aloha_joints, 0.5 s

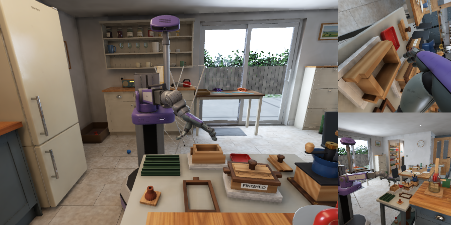R joints -16 98 87 24 -60 -83, 691 245 116, 50 -12 -86, 12 99 -6, 93, tips 15 -37 105, 21 130 99, 4 132 103, -12 129 102, -31 121 81. Torso joints 579. Base. Camera 1366 69 458, -96 8 -28, 9 100 -2
[-0.282, 1.703, 0.087, 0.417, -1.055, -1.450, 1.00, 0.015, -0.037, 0.105, 0.021, 0.130, 0.099, 0.004, 0.132, 0.103, -0.012, 0.129, 0.102, -0.031, 0.121, 0.081, 0.579, 0.000, 0.000, 0.000]

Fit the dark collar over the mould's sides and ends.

[-0.221, 1.671, 0.156, 0.489, -1.071, -1.514, 1.00, 0.015, -0.025, 0.114, 0.021, 0.118, 0.110, 0.004, 0.118, 0.115, -0.012, 0.118, 0.111, -0.028, 0.113, 0.090, 0.579, 0.000, 0.000, 0.000]
